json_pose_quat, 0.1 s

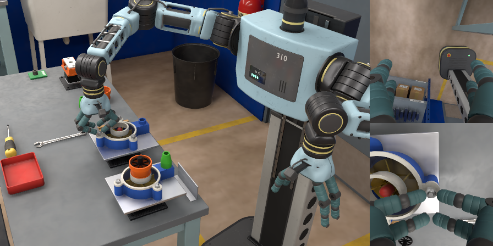R 525 -302 943, 0 1 -100, 97 -24 0, 12, tips 19 -14 108, 19 14 108, -19 9 107, -19 -10 107. L 372 333 1046, 0 0 -100, 0 -100 0, 112, tips 19 66 131, 19 -66 131, -19 -66 131, -19 66 131. Base. Camera 1029 686 1682, -55 -64 -54, -77 64 3
{"right": {"position": [0.525, -0.302, 0.943], "rotation": [0.004, -0.788, -0.615, -0.001], "gripper": 0.012, "thumb": [0.019, -0.014, 0.108], "index": [0.019, 0.014, 0.108], "middle": [-0.019, 0.009, 0.107], "ring": [-0.019, -0.010, 0.107]}, "left": {"position": [0.372, 0.333, 1.046], "rotation": [0.001, 1.000, 0.001, -0.001], "gripper": 0.112, "thumb": [0.019, 0.066, 0.131], "index": [0.019, -0.066, 0.131], "middle": [-0.019, -0.066, 0.131], "ring": [-0.019, 0.066, 0.131]}, "base": [0.000, 0.000, 0.000]}

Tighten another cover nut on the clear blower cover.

{"right": {"position": [0.536, -0.301, 0.943], "rotation": [0.005, -0.564, -0.826, 0.001], "middle": [-0.019, 0.012, 0.108], "ring": [-0.019, -0.013, 0.108]}, "left": {"position": [0.372, 0.333, 1.045], "rotation": [0.001, 1.000, 0.001, -0.002]}}
